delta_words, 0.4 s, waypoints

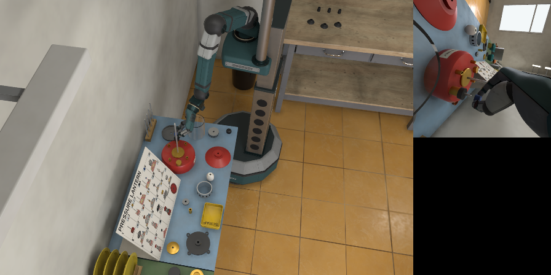R -155 1615 1178, -77 62 -18, 22 -1 -97, 5, tips 16 32 124, 16 60 125, 7 44 67. Base. Camera 1763, 0 81 58, 100 0 0

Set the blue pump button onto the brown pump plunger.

R right 1 down 3 tipaway 1 close 5t500503499i500496499m500500500 B500500500
